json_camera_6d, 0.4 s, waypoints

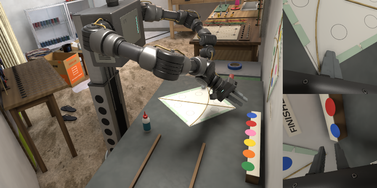R 468 35 1024, 82 58 -6, -40 63 66, 22. L 381 -49 1360, -13 99 -2, -90 -11 42, 0. Base. Camera 713, -14 -85 -50
{"right": {"position": [0.468, 0.035, 1.024], "rotation": [-0.415, 0.515, -0.750, -0.404, 0.634, 0.659], "gripper": 0.022}, "left": {"position": [0.381, -0.049, 1.360], "rotation": [-0.413, -0.072, -0.908, -0.902, -0.106, 0.418], "gripper": 0.000}, "base": [0.000, 0.000, 0.000]}

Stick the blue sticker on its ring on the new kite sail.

{"right": {"position": [0.471, 0.061, 1.028], "rotation": [-0.415, 0.514, -0.751, -0.313, 0.695, 0.648], "gripper": 0.022}, "left": {"position": [0.381, -0.045, 1.362], "rotation": [-0.415, -0.065, -0.908, -0.901, -0.108, 0.420], "gripper": 0.000}, "base": [0.000, 0.000, 0.000]}
